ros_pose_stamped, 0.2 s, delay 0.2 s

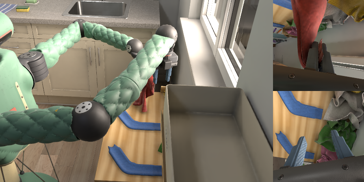R 707 296 281, -2 2 -100, 79 61 0, 50. L 639 446 173, 66 -51 -56, 69 71 17, 4. Camera 897 -751 933, -23 79 -56, 96 29 3
right_pose: {position: {x: 0.7069, y: 0.2956, z: 0.2810}, orientation: {x: -0.441, y: -0.897, z: -0.005, w: 0.015}}
right_gripper: {position: 0.0499}
left_pose: {position: {x: 0.6386, y: 0.4463, z: 0.1730}, orientation: {x: 0.369, y: 0.801, z: -0.105, w: 0.458}}
left_gripper: {position: 0.0037}

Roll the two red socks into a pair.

right_pose: {position: {x: 0.7065, y: 0.2971, z: 0.2804}, orientation: {x: -0.448, y: -0.894, z: -0.001, w: 0.003}}
left_pose: {position: {x: 0.6277, y: 0.4357, z: 0.1311}, orientation: {x: 0.365, y: 0.808, z: -0.149, w: 0.438}}
left_gripper: {position: 0.0000}
